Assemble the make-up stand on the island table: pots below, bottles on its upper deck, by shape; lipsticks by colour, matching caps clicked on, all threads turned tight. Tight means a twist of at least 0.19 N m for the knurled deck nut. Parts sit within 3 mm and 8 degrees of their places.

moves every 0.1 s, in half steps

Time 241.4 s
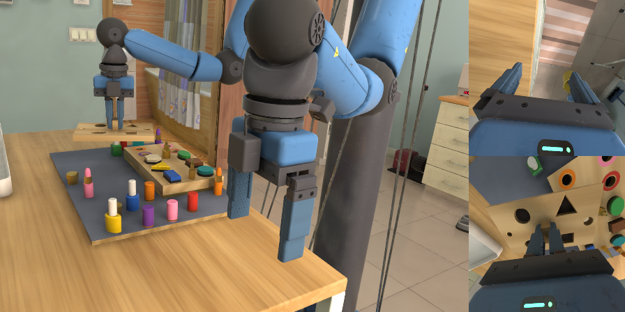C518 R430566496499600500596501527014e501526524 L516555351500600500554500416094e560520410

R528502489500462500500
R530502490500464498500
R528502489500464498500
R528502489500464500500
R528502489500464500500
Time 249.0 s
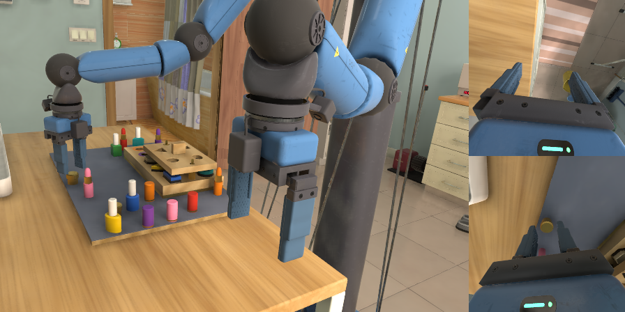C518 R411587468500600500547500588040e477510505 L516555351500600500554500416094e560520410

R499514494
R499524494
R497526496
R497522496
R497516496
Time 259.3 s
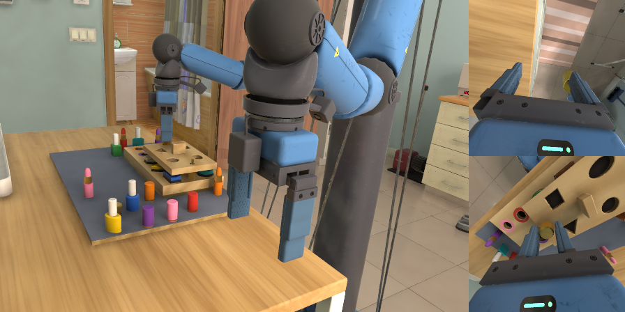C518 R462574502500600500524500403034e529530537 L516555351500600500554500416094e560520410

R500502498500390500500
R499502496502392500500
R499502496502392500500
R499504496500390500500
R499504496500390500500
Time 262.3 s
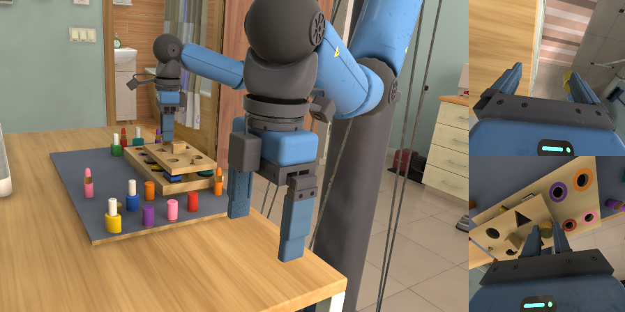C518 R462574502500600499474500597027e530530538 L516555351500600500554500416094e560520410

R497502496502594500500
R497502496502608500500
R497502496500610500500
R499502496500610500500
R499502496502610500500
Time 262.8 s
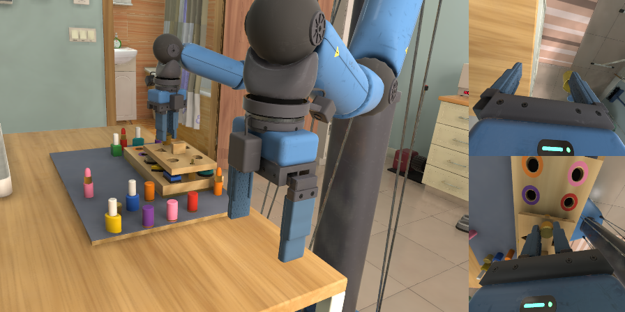C518 R462574502500600500569500572027e530530538 L516555351500600500554500416094e560520410

R499502496500610500500
R499502496500610500500
R499502496500610500500
R499502496500610500500
R499502496500610498500
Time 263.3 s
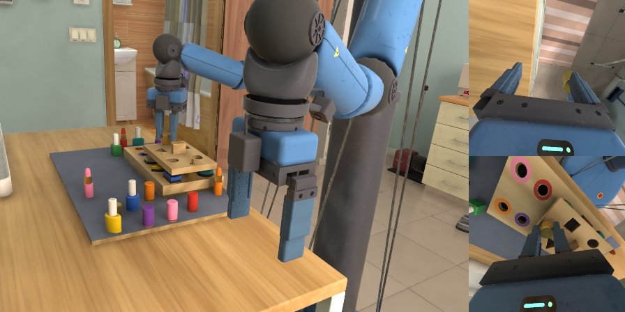C518 R462574502500600500597500476027e530530537 L516555351500600500554500416094e560520410

R499502496500608500500
R499502496500608500500
R499502496500610498500
R499502496500610500500
R499502496500610500500
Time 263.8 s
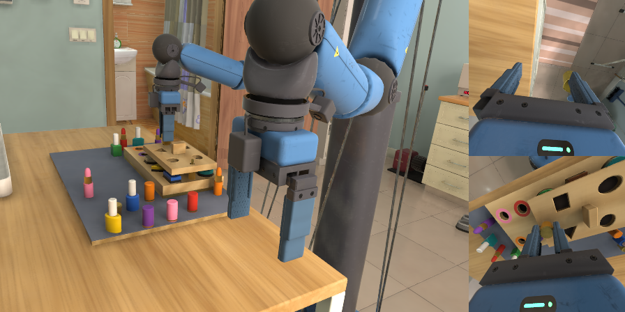C518 R461574502500600500528500404027e529530537 L516555351500600500554500416094e560520410

R499502496500610500500
R499502496500610500500
R499502496500608500500
R499502494500608500500
R499502494500610500500
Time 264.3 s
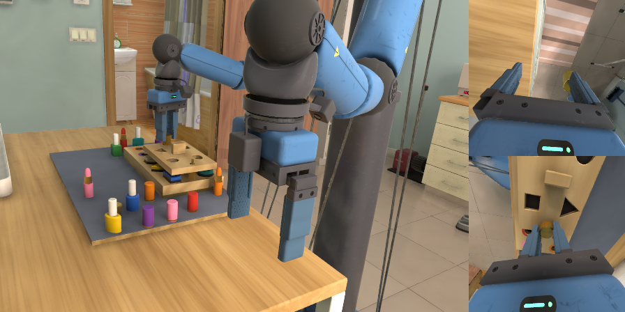C518 R461574503500600500431500427027e529530537 L516555351500600500554500416094e560520410

R499502494500610500500
R499502494500610500500
R499502494500610500500
R499502494500610500500
R499502494500608500500
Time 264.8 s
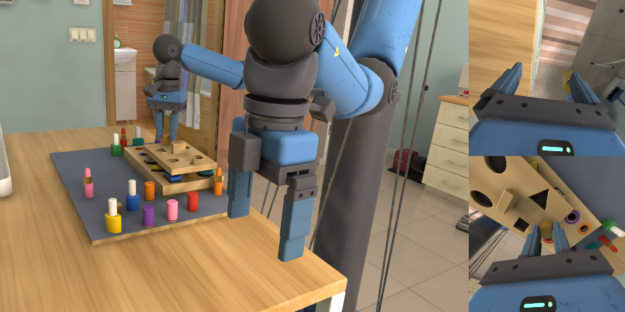C518 R462574503500600500403500523027e530530537 L516555351500600500554500416094e560520410

R499502494500608500500
R499502494500602500510
R499502494500564500507
R499502494500522500500
hold
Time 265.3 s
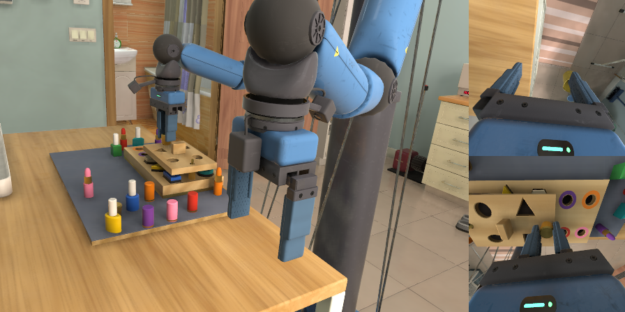C518 R462574502500600500433500574031e530530538 L516555351500600500554500416094e560520410

hold
R499502496
hold
hold
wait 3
R500504498
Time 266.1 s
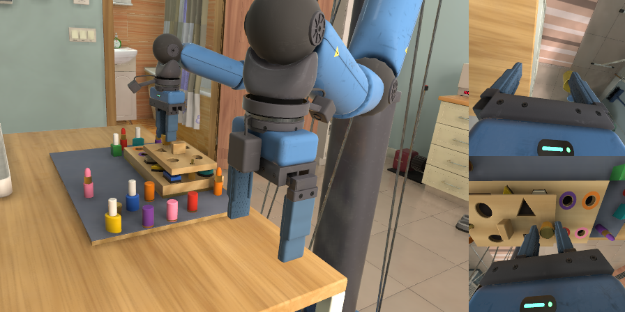C518 R461574502500600500432500574034e530530537 L516555351500600500554500416094e560520410

hold
hold
hold
R499502496500454500500
R499502496500408500500
R499504496500392500500
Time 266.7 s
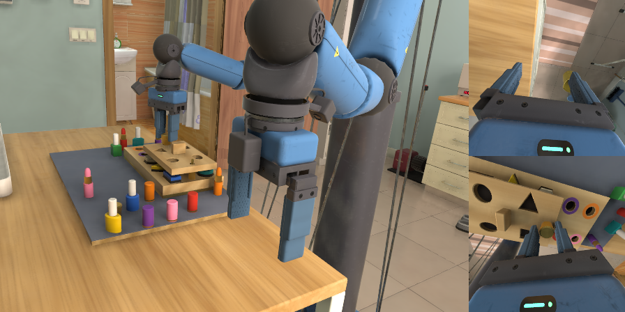C518 R462574503500600499412500547034e530530538 L516555351500600500554500416094e560520410

R499504496500390500500
R499502496500390500500
R500502496500390500500
R500502496500390500500
R499502496502390500500
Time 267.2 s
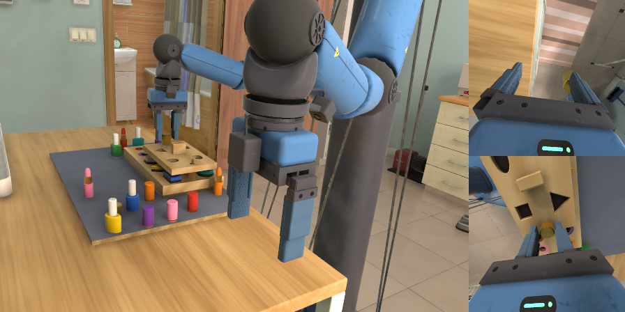C518 R462574502500600499415499447034e530530538 L516555351500600500554500416094e560520410

R499502496502392500500
R499504496500392498500
R498504498500390498500
R498502498500390500500
R500502496500390500500
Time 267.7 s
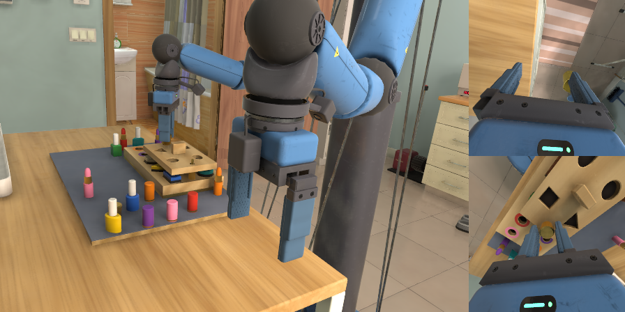C518 R461574503500600500503500400034e529530537 L516555351500600500554500416094e560520410

R500504496500390500500
R499504496500392500500
R499502496500392500500
R499502496502390500500
R499502496502390500500
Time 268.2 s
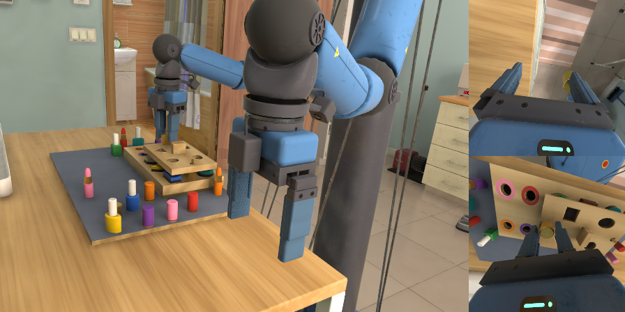C518 R462574502500600500588500453034e529530537 L516555351500600500554500416094e560520410

R498502498500390500500
R498504498500390500500
R500504496500390500500
R500502496500390500500
R499502496500390500500
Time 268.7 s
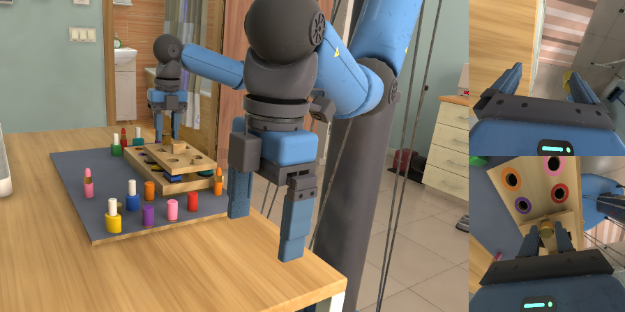C518 R462574503500600500585500553034e530530538 L516555351500600500554500416094e560520410

R499504496500392500500
R499504496500392500500
R499502496502390500500
R499502496502390500500
R499502496500398500500
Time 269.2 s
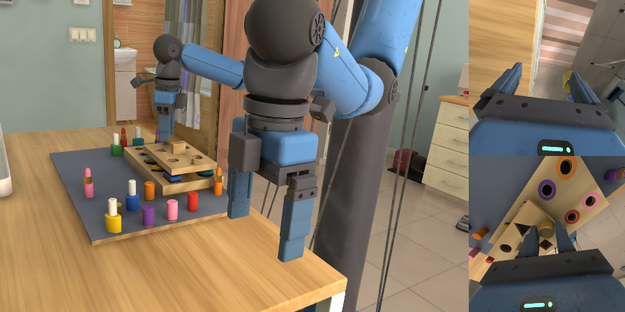C518 R462574502499600500497500600034e530530538 L516555351500600500554500416094e560520410

R500502498500436500500
hold
R499504496
R499504496500500498488
R499502496
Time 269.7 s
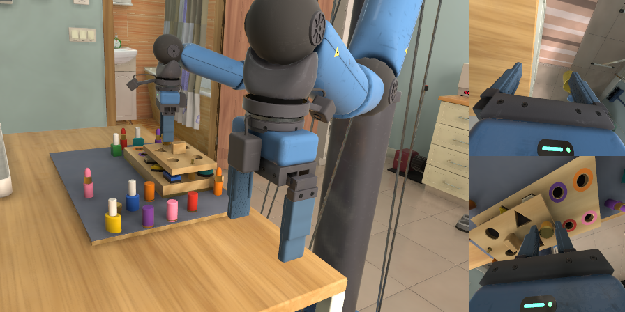C518 R462574503500600500469500595034e530530538 L516555351500600500554500416094e560520410

hold
hold
hold
hold
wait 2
R499504496500546500500
